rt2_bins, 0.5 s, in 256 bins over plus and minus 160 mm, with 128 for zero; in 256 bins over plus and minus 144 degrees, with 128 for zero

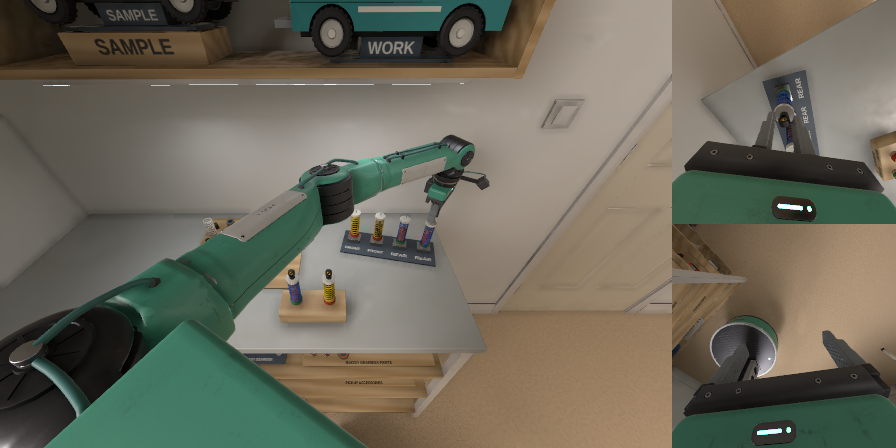R 413 -429 145, 0 0 -100, 0 -100 0, 110. L 796 89 162, -1 0 -100, -99 11 1, 25. Base. Head 31 41. Camera 128 40 660, 64 38 -66, 51 -86 0

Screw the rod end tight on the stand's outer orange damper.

0 128 128 128 128 128 128 0 128 129 128 128 128 141 255 128 128 128 128 128
